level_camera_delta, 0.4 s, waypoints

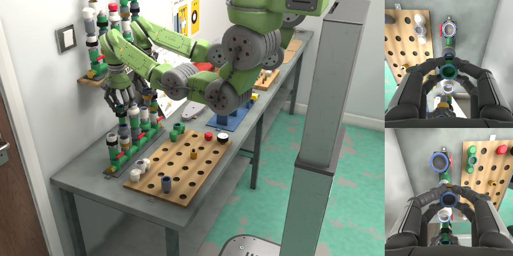R -184 670 1374, 1 100 0, 90 -1 -44, 8, tips 19 -11 146, 18 13 146, -18 15 146, -18 -15 146. L -269 675 1236, 0 100 0, -90 0 44, 12, tips 19 14 146, 18 -14 146, -18 -15 146, -18 15 146. Base. Camera 904, 0 53 85, 100 0 0

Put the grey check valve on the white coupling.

R481504497500500501492t499508497i500486495m500486495r500515494 L500500500500500500488t500492497i500513495m500513495r500486495 B500500500
